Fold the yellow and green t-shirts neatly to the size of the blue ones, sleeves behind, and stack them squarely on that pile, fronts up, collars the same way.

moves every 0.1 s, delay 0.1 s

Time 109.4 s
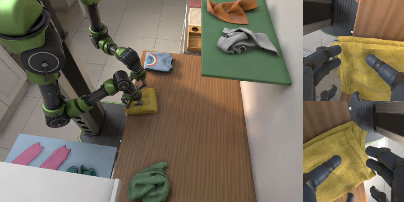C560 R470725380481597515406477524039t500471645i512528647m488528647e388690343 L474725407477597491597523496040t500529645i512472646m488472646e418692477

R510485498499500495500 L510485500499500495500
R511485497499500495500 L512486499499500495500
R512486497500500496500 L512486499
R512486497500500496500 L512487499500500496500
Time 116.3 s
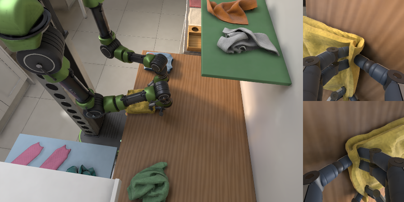C560 R503736377456588517412454507006t500490642i512514645m488513645e428693356 L501736405457588482589545510004t500509641i512488644m488489644e437694458

R496500501501499506500i500495499m500495499 L496500500499501506500
R496500501500499505500 L497500500499500505500i500514495m500514495
Lt500486493
R498501500500500502500t500504499m500494498 L498500500i500515494m500515494
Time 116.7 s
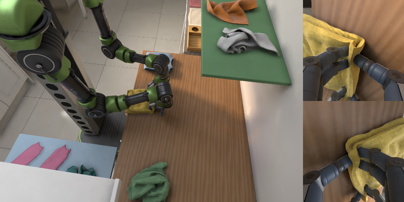C560 R502736377450585518415448506005t500490642i512513645m488513645e431692356 L500736405451585481586551508003t500508641i512488645m488488645e439693457

R498501500i500495498 L498501500t500485493
hold
R498501501i500494498
hold
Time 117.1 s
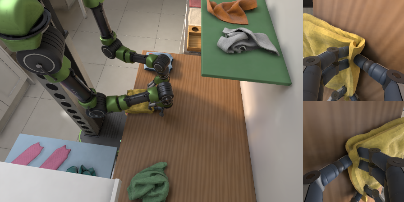C560 R502736377448584518416447506005t500490643i512513645m488512645e431692357 L500736405450585481585552508003t500508642i512488645m488489645e439693457

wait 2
R499499500t500505498 L499499500
R499498500499500499500 L499498500
R499496500498500498500 L499496500501500499500
R498494500498501498500 L499493500502499498500
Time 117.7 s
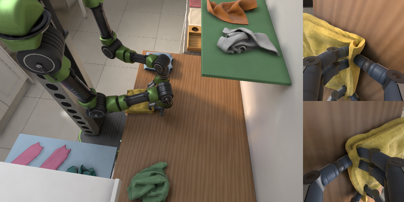C560 R502737377448584517416447506005t500490642i512513645m488512645e431692357 L500736405450585481585552508003t500508642i512488645m488489645e439693457

R499491500497501497500 L499489500503499497500
R499489500496501496500 L499486500503498496500m500515493
R499486500495502495500 L500483499503498495500
R499483500495502495500 L500481500504498494500
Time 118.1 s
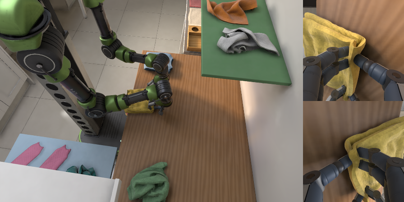C560 R502734377451586515414450509005t500490642i512512645m488512645e430693357 L500734405453586483586549511003t500509642i512488645m488489645e439693457

R499481500495502494500 L501479500504499493500
R499479500495502494500 L501477500504500493500
R500478500496502493500 L502476500503500493500
R500477500497502493500 L502475500502501493500
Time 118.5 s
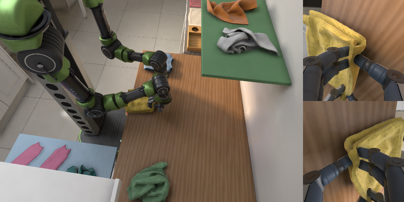C560 R502729377457590511411456513005t500490642i512512645m488512645e428693357 L501727405459590486589543514003t500509642i512488645m488489645e439693457

R500476501498502493500 L502475501502502492500t500484492
R500476501499502493500 L503475501501502492500
R501476501500502492500 L503475501500503491500
R501475501500501491500 L504476502500503491500
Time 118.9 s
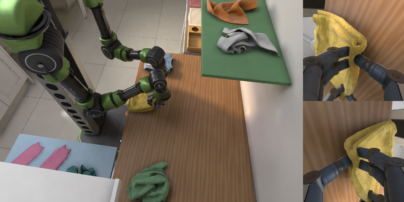C560 R502722377465593510408463516005t500490642i512512645m488512645e427693357 L502720405467594488593535513003t500509642i512488645m488489645e439693456

R502475501501501491500 L504476502500503491500
R502475501501501491500 L505476502500503491500i500515494
R502475502501502491500 L505476502499503492500
R502475502501502491500 L505476502499503492500
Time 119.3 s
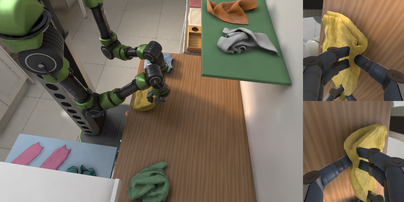C560 R503714377474596511405472517005t500490642i512512645m488512645e426693357 L504712405476596489596525510003t500509642i512488645m488489645e439693456

R502476502501502491500 L506477502499503492500
R503476501501501491500 L506477502499503492500
R503477501500501491500 L506478501500503492500m500515494
R504477502500501492500 L507478501500503492500
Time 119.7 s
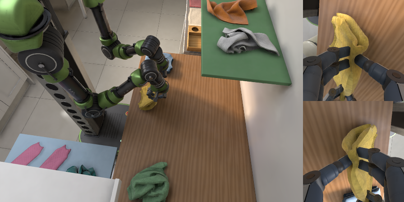C560 R505706378484598512404482519005t500490643i512512645m488512645e425693357 L506705406484598488598517506003t500509642i512489645m488489645e440693455

R505477502500501492500 L508478501500503492500
R506477502500501492500 L509478502499502492500
R507477502499501492500 L510479502499502492500
R508478502499502492500 L510479502499502492500
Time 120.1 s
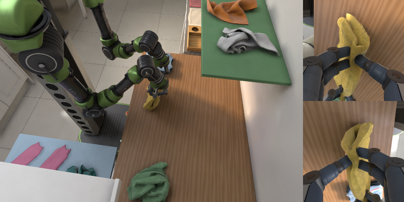C560 R507699378493599512402491520005t500490643i512512645m488512645e426693357 L509698406492599489600508503003t500509642i512489645m488489645e441693454

R508478502499502491500 L511479502500503492500
R509478502500502491500 L511479502500503492500
R510478502499501492500 L512479502499503492500
R511479502499501492500 L512480502499502492500
